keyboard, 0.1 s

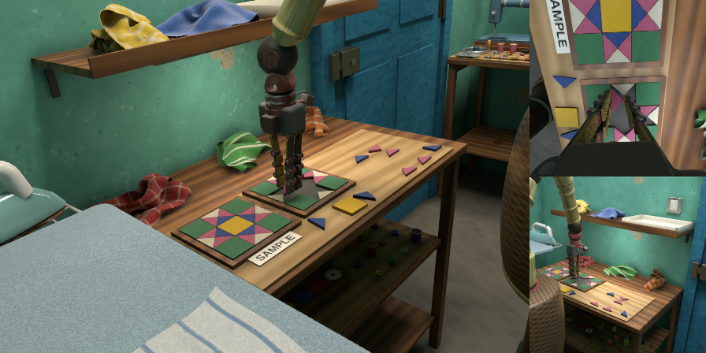R 10 452 923, 0 100 0, -72 0 69, 26. Camera 1273, -4 43 90, 100 9 0

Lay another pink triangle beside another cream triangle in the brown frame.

> f4 x6
